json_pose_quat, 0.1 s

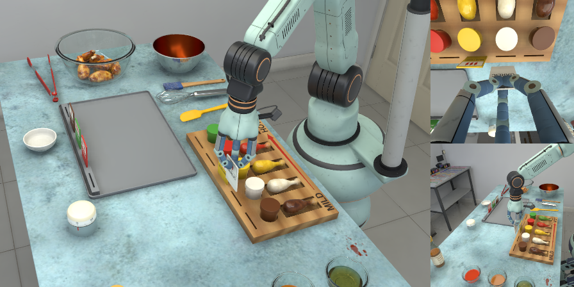R 369 192 130, 3 1 -100, 52 86 2, 0, tips 0 -6 146, 6 4 146, -9 6 147. Base. Camera 822 978 871, -36 -71 -61, -91 41 7
{"arm": {"position": [0.369, 0.192, 0.130], "rotation": [0.011, 0.269, 0.963, 0.010], "gripper": 0.000, "thumb": [0.000, -0.006, 0.146], "index": [0.006, 0.004, 0.146], "middle": [-0.009, 0.006, 0.147]}, "base": [0.000, 0.000, 0.000]}

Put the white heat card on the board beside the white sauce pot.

{"arm": {"position": [0.355, 0.201, 0.111], "rotation": [0.005, 0.269, 0.963, 0.008], "gripper": 0.003, "thumb": [0.000, 0.007, 0.139], "index": [-0.009, -0.005, 0.136], "middle": [0.009, -0.004, 0.135]}}
